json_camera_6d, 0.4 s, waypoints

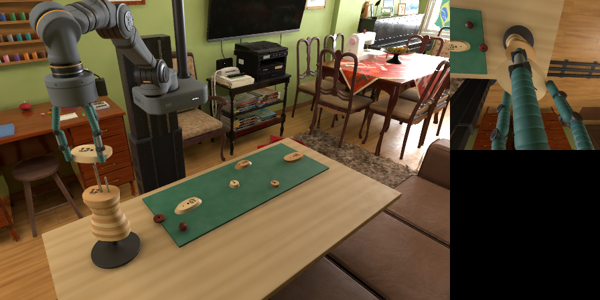R -344 6 739, 1 87 49, -10 49 -87, 82. Base. Camera 1526, -1 -87 -49
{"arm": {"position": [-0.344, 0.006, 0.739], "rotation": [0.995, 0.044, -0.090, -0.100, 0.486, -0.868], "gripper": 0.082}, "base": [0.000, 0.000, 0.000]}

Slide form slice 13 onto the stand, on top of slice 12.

{"arm": {"position": [-0.346, 0.015, 0.740], "rotation": [0.996, 0.045, -0.078, -0.090, 0.487, -0.869], "gripper": 0.073}, "base": [0.000, 0.000, 0.000]}
